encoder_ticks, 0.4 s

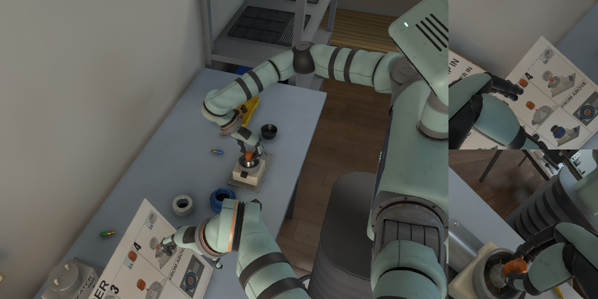R joints 76 38 -80 73 155 -122 -86, 433 -143 97, 1 0 -100, -100 5 -1, 14, tips 13 24 104, 20 50 105, 5 51 105. L joints -6 110 21 132 102 -71 74, 383 326 308, 0 0 -100, -100 0 0, 81, tips 13 10 103, 18 -89 104, 3 -90 105. Torso joints 314. Base. Camera 168 637 990, 28 -63 -73, -93 -37 -4
2913,2479,1139,2882,3811,664,1066,14,13,24,104,20,50,105,5,51,105,1977,3301,2291,3555,3212,1244,2889,81,13,10,103,18,-89,104,3,-90,105,314,0,0,2048

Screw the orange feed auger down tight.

2837,2622,1191,3010,3701,1048,1297,0,14,42,99,18,42,102,5,44,102,1977,3300,2291,3555,3211,1244,2889,81,13,10,103,18,-89,104,3,-90,105,314,0,0,2048
